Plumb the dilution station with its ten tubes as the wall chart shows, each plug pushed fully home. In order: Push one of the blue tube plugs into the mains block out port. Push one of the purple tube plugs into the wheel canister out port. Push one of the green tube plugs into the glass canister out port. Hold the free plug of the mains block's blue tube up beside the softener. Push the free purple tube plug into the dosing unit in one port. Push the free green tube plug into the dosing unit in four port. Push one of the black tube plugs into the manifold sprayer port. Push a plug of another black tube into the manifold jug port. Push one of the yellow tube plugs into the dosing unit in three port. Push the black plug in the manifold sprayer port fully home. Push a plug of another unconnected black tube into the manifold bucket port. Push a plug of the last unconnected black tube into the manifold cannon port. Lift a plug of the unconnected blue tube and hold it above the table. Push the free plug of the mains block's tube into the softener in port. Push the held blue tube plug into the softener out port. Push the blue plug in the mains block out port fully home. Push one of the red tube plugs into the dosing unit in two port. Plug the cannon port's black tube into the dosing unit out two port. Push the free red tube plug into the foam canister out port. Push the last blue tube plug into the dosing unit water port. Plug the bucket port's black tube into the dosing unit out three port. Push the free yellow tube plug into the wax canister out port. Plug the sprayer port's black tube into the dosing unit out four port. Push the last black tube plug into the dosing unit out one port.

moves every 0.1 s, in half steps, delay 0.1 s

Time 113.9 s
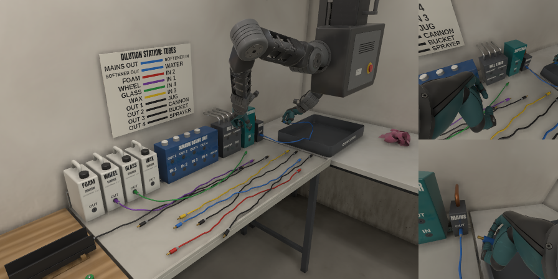C523 R606666690458590493487501599001t520536606i520559607m506546562r490543555e693579716 L540634595544589514561481423010t517471606i518435608m507456574r490460566e531524506

R435526441502530496500t500510495e402578455
R441526458500532498500t500509496i502491495e429576444
R446528470498534498500t500508496i502492496r500500501e451574437
R452526483496536500500t500509495i502491495m500500501e461566438
R454524489496538500500t500512494i502488494e467560435
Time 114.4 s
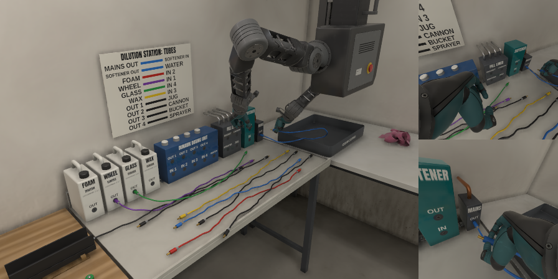C523 R590672678460592503512502599002t520536606i518559607m506546562r490543555e670599704 L540634595544589514561481423010t517471606i518435608m507456574r490460566e531524506

R457524491496538500500t501514492i502486492e472560429
R456526489496538502500t501516491i503485491e473558421
R459526491496538502500t501517490i503483489e471552417
R457526493496540502500t501519488i502481487e459536422
R455526493496538500500i504482488
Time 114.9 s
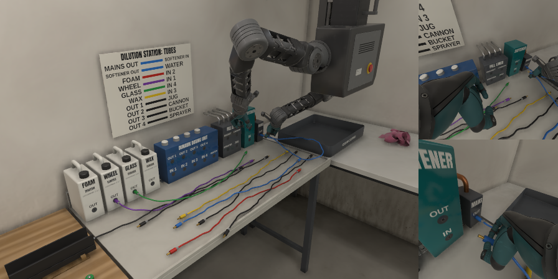C523 R577680675463592514549507587001t520537606i518559607m506546563r490544556e661615684 L540634595544589514561481423010t517471606i518435608m507456574r490460566e531524506

R455524493496536500500t501519488i504481488
R457522497496532502500
R462522504498526502500
R467518514498514500500
R474512519500506500500
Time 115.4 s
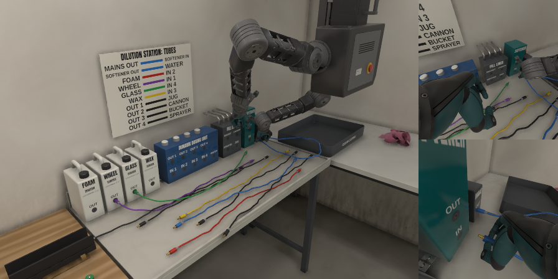C523 R566686674468592521573510567000t520537605i518559607m506546563r490544556e646617669 L540634595544589514561481423010t517471606i518435608m507456574r490460566e531524506

R485506514t501517490i504483489
R495502507t500513494i502487493m500500499r500500499
Rt500508496i502491495
Ri502491496
hold
